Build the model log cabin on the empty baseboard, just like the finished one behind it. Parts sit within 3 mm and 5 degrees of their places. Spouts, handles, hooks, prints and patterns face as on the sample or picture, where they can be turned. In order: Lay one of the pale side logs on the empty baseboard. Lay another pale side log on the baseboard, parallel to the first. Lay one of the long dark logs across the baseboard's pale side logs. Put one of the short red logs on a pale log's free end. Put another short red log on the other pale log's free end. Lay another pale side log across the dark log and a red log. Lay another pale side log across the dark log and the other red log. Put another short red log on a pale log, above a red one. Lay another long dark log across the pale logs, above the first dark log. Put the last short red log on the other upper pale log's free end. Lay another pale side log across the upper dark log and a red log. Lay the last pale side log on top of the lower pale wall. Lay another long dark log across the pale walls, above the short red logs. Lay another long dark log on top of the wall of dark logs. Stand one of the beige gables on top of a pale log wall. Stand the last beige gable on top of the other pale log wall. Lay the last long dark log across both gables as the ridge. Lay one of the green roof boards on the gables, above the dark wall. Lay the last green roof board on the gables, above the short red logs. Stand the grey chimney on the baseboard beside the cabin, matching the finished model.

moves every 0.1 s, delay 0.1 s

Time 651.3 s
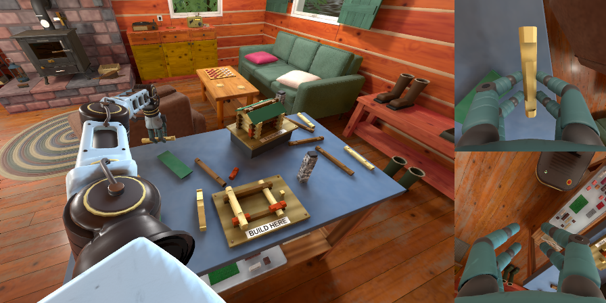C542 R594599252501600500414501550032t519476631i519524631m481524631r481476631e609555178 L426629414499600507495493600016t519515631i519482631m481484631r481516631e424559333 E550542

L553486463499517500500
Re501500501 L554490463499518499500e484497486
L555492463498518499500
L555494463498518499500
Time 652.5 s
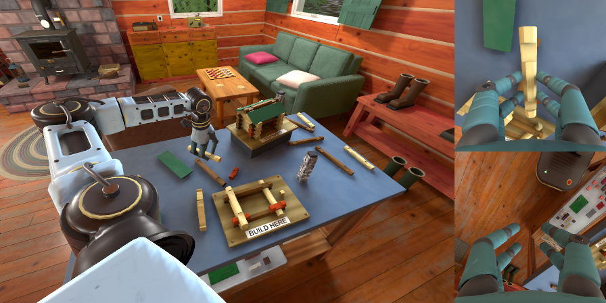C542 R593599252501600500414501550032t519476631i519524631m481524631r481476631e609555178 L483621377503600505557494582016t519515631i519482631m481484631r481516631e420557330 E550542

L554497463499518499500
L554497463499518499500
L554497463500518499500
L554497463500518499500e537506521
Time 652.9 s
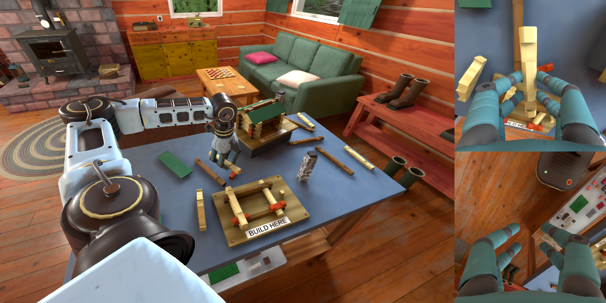C542 R593599252501600500414501550032t519476631i519524631m481524631r481476631e609555178 L503620364504600504574494567016t519515631i519482631m481484631r481516631e430560337 E550542

L554498464500518499500e541504520
L553499464500517499500
L552500464500517499500
L549503466500516499500
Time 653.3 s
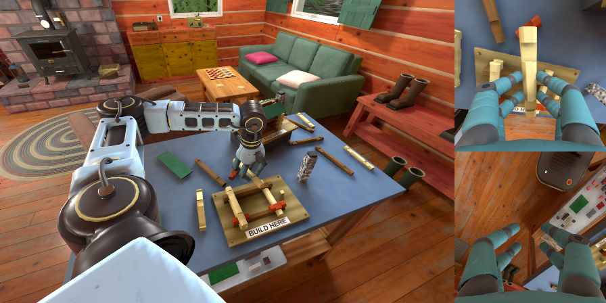C542 R593599252501600500414501550032t519476631i519524631m481524631r481476631e609555178 L523620351505600503587494549016t519515631i519482631m481484631r481516631e445561344 E550542

L543508471500514499500
L529515480500510499500
L514518489
L504514496
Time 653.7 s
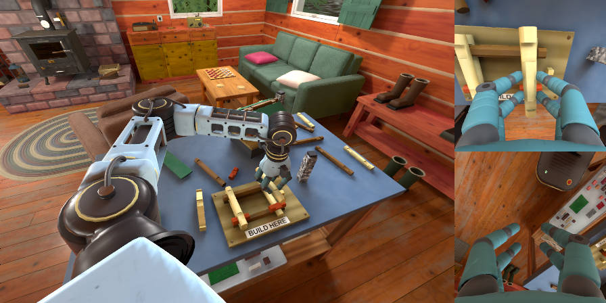C542 R593599252501600500414501550032t519476631i519524631m481524631r481476631e608555178 L537624342506600502594494535016t519515631i519482631m481484631r481516631e457564346 E550542

hold
hold
hold
hold
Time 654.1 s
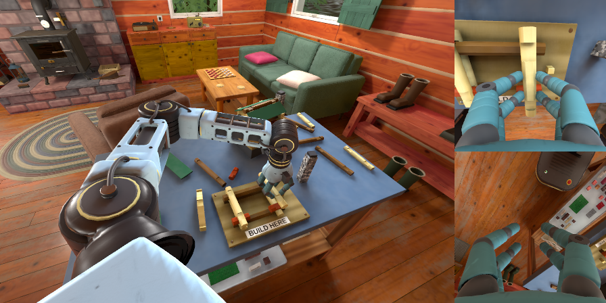C542 R593599252501600500414501550032t519476631i519524631m481524631r481476631e609555178 L537626341507600502594493534015t519514631i519483631m481484631r481516631e457565346 E550542

L500504498501503500500
L501509498501505501500t500489496r500485494
L501513498
L500513499
L499512499
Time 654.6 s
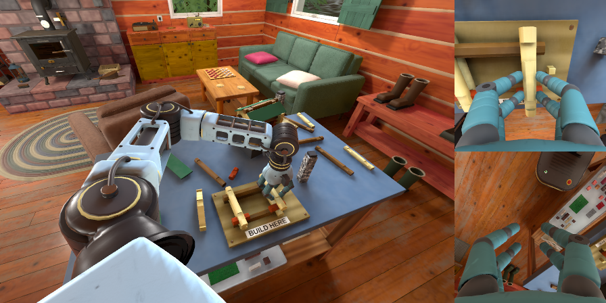C542 R593599252501600500414501550032t519476631i519524631m481524631r481476631e609555178 L538630341506600503595494530015t519514631i519483631m481484631r481516630e459566346 E550542

L499510499
L499507499
L499505499
hold
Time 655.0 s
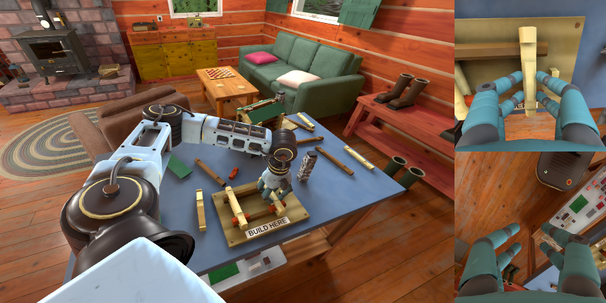C542 R593599252501600500414501550032t519476631i519524631m481524631r481476631e609555178 L538633341506600503595494530015t519514631i519483631m481484631r481516630e459567346 E550542

hold
hold
L500501500t500494498i500509497m500508497r500492497
L500502500t500499500i500499500m500499500r500499500
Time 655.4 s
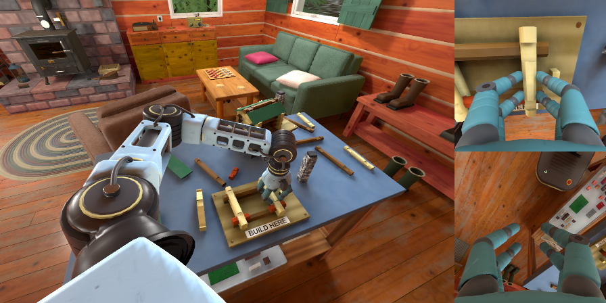C542 R593599252501600500414501550032t519476631i519524631m481524631r481476631e609555178 L538634341506600503595494530016t519514631i519483631m481484631r481516631e459567346 E550542

Lt500502500i500498500m500498500r500502500
L499501499t500504500i500496500m500496500r500504500
L499500499t500509500i500494500m500493500r500508500
L499496499t500509500i500494500m500493500r500508500
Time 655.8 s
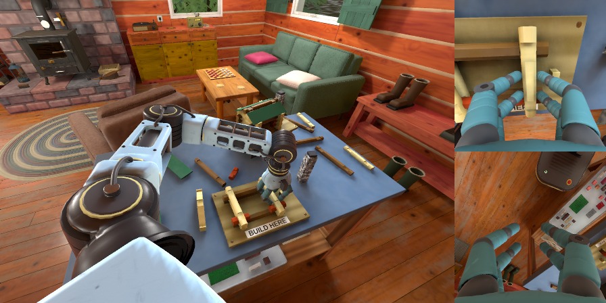C542 R593599252501600500414501550032t519476631i519524631m481524631r481476631e609555178 L538634341506600503595494530024t519519631i519478631m481480631r481520631e459568346 E550542

L499487499t500505500i500498500m500497500r500504500
L498479500
L495471504500503501500r500499500
L490468510500507501500
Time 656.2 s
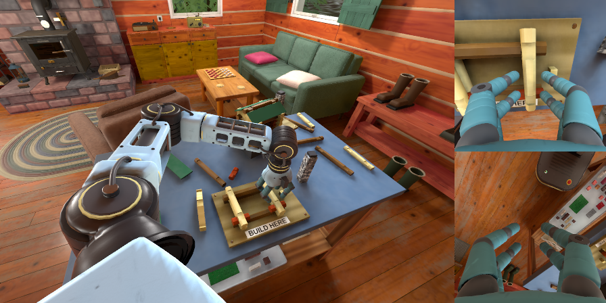C542 R593599252501600500414501550032t519476631i519524631m481524631r481476631e609555178 L537628342506600503595494529032t519524631i519476631m481476631r481524631e458566346 E550542

L481476518500513501500
L473487526500518502500
L468497531500521502500
L467501532500522502500
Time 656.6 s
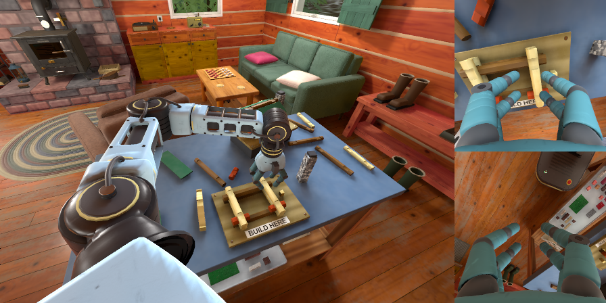C542 R593599252501600500414501550032t519476631i519524631m481524631r481476631e609555178 L529622350504600502599496510032t519524631i519476631m481476631r481524631e450563345 E550542

L467504533501522502500
L467505532501522502500
L467506532500522503500
L467506532500522502500
